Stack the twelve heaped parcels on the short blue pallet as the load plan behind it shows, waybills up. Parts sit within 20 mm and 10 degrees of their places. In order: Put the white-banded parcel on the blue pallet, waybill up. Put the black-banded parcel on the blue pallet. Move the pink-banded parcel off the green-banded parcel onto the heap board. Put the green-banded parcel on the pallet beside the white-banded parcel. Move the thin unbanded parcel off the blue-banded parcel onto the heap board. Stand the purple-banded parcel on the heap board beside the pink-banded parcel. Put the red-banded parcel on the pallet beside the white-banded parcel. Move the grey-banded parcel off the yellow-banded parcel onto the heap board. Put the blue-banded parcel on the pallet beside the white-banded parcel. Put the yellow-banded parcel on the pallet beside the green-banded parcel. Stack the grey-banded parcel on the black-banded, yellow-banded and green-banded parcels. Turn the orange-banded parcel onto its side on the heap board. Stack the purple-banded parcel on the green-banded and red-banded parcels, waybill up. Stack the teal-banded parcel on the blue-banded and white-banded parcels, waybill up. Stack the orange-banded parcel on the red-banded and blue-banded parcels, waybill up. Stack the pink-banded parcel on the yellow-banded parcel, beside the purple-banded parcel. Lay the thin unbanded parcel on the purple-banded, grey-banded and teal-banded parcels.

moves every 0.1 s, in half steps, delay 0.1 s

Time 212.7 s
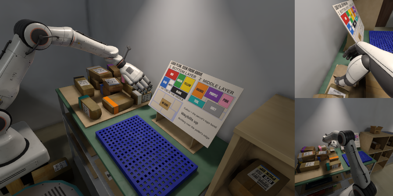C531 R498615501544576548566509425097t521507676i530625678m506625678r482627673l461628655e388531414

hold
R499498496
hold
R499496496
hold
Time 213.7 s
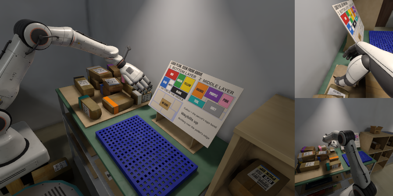C531 R499616501544576548566509425095t521508676i530625678m506625678r482626673l462626655e389531415

R498572499t500503500i500499500m500499500r500499500l499503499
R499558497t500509500i500495500m500497500
R499536497t500502500i500499500m500499500
R499514497t500497500i500499500m500499500l499503499
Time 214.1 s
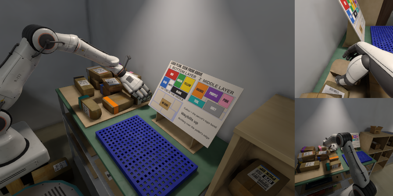C531 R499631502544576548566509425086t522514676i529621678m506622678r482623673l462621657e392536419

Ri500501500l499505498
Rl499504499
Rt500504500i500498500m500497500r500497500l499506498
Rt500510500i500492500m500492500r500492500l499500498
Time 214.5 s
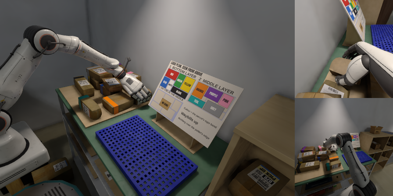C531 R499633502544576548566509425087t521512676i529621678m506621678r482622673l462620657e392537419

Rt500512500i500488500m500488500r500488500l499495498
Rt500501500i501500500m500499500r500495500
Rt500505500i500501500m500502500r500499500l499498499
Rt501513499i500498500m500501500
